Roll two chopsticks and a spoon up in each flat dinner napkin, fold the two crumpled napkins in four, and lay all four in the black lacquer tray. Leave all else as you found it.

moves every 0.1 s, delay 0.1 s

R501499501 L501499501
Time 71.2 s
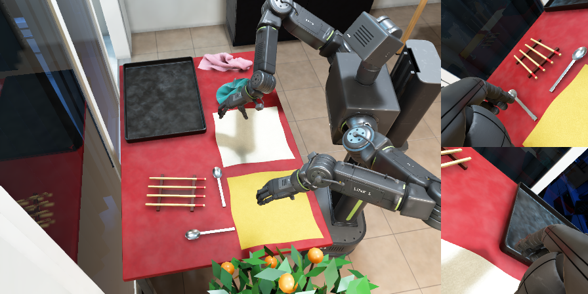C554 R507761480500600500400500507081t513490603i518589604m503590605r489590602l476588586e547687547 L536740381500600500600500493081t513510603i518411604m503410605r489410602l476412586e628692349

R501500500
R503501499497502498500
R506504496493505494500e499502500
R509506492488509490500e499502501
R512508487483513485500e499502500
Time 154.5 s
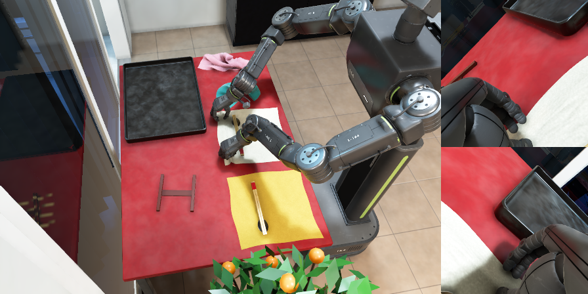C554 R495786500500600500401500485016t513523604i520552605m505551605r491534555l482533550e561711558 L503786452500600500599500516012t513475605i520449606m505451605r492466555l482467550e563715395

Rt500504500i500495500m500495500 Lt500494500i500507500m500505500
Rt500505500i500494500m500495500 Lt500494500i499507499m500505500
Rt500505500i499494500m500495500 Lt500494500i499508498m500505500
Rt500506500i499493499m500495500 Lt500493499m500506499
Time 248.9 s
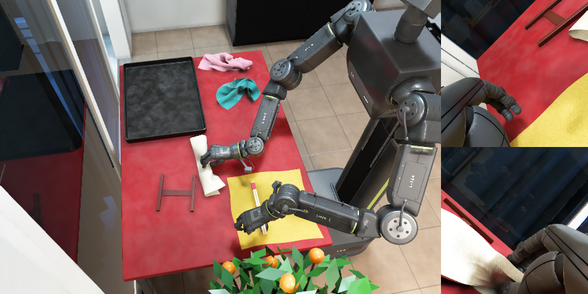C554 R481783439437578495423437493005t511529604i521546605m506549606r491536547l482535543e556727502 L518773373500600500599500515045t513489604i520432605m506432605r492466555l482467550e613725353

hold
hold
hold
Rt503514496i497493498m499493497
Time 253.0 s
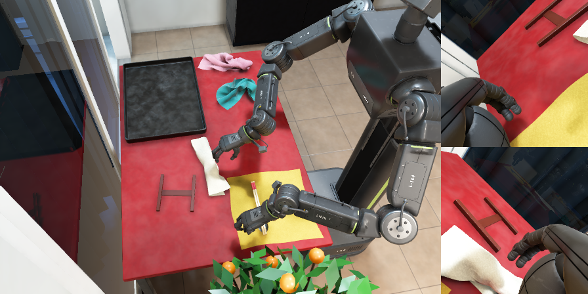C554 R499768436479598495404479480045t513510604i520568605m505568605r491534555l482533550e548719516 L518773373500600500599500515045t513489604i520432605m506432605r492466555l482467550e613725353

hold
R503500498501500498500 L502501498
R507501495501499496500 L502503495
R512503490502499493500 L503506491
R516506486502498490500e498498485 L504508488
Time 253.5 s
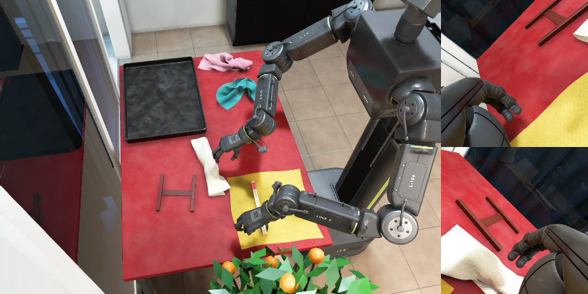C554 R500769435482598496404482479045t513510604i520568605m505568605r491534555l482533550e548719515 L519774372500600500599500515045t513489604i520432605m506432605r492466555l482467550e614724353

R519511483503498488500e499499480 L504510487
R520516481503498488500e501501477 L504512487
R520519482502498491500 L504514489500499501500
R518521484501499494500 L503515493
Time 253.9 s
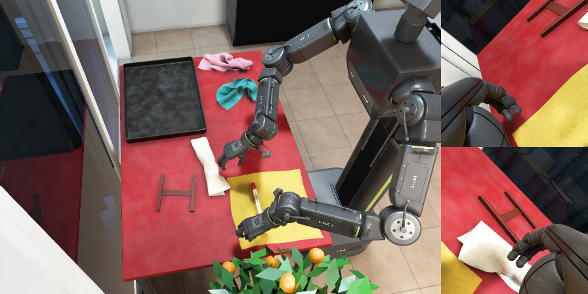C554 R506773429496600499403496477045t513510604i520568605m505568605r491534555l482533550e549720508 L520778367500600500599500515045t513489604i520432605m506432605r492466555l482467550e615724352

R513522489 L502514496
R509522493 L501513499500500500500
R505520497 L501511500
R503517499500500500500 L501509501
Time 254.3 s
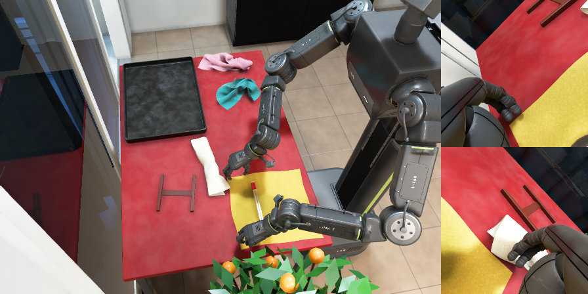C554 R511781425500600500403500476045t513510604i520568605m505568605r491534555l482533550e552723503 L520783365500600500599500516045t513489604i520432605m506432605r492466555l482467550e616726353

R501513501 L501507501
R501510501 L501506501
hold
hold
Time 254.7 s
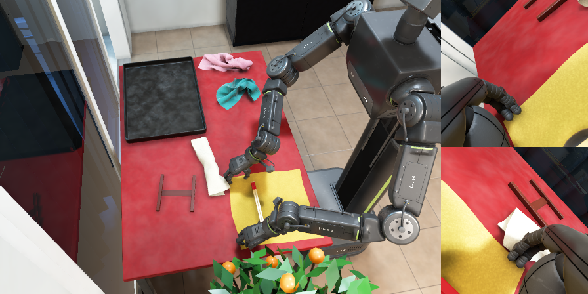C554 R511786424500600500403500476045t513510604i520568605m505568605r491534555l482533550e553724502 L520786365500600500599500516045t513489604i520432605m506432605r492466555l482467550e616726354

hold
hold
Rt500505500i500495500m500495500 Lt500494500i500505500m500505500
hold
Ri500495500 Li500505500
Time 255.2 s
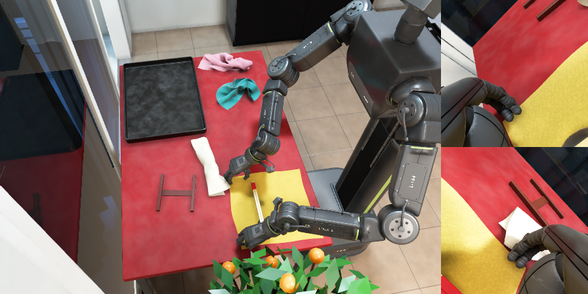C554 R511786424500600500403500476039t513513604i520565605m505565605r491534555l482533550e553724502 L520786365500600500599500516038t513486604i520435605m506436605r492466555l482467550e616726354

Rt500504500i500496500m500496500 Lt500496500i500505500m500504500
Rt500504500i500496500m500496500 L500501501t500496500i500505500m500504500
Ri500496500m500496500 Lt500496500i500505500m500504500
R500501501t500504500i500496500m500496500 Lt500496500i500506500m500504501
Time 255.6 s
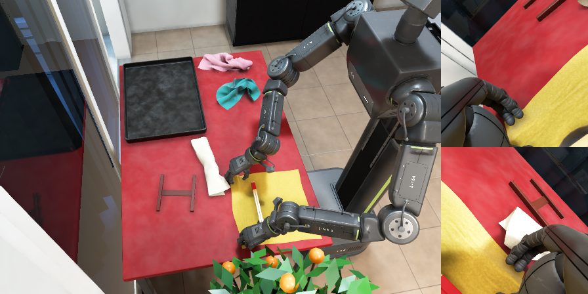C554 R511786424500600500403500476031t513517604i520560605m505560605r491534555l482533550e553724502 L520786365500600500599500516030t513483604i520441606m505440605r492466555l482467550e615727354

Ri500496500m500496500 Lt500496500i500506500m500504501
Rt499504500i500496500m500496500 Lt500495500i500506500m500505500
Ri499496500m500496500 Lt500495500i500506500m500506500
Rt500504500i499496500m500496500 Lt500495500i500506500m500505500
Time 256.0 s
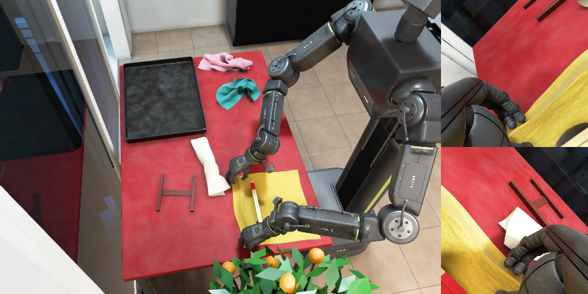C554 R511786424500600500403500476024t513520604i520556605m505556605r491534555l482533550e553724502 L520786365500600500599500516019t513479605i520447606m505446605r492466555l482467550e615727354

Rt500504500i500496500m500496500 L501501500t500495500i500506500m500505500
Rt500504500i500496500m500496500 Lt500495500i500507500m500505500
Rt500504500i500496500m500496500 Lt500495500i500507500m500505500
Rt500505500i500495500m500496500 Lt500494500i500507499m500506500
